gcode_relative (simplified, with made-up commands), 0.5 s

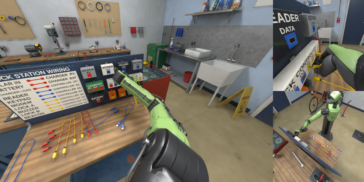R 471 -624 218, 46 -41 -79, -58 -81 8, 1, tips 16 35 124, 16 58 125, 7 46 62, -10 43 56. Base. Head -60 36. Camera 93 -76 607, 41 -70 -58, -86 -50 0

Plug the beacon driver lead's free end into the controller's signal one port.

G91 G1 X-3.6 Y2.7 Z-0.4 A-0.6 B0.2 C-0.1 S0.3
M100 (thumb) 0.1 0.1 -0.4
M100 (index) 0.0 -0.9 -1.1
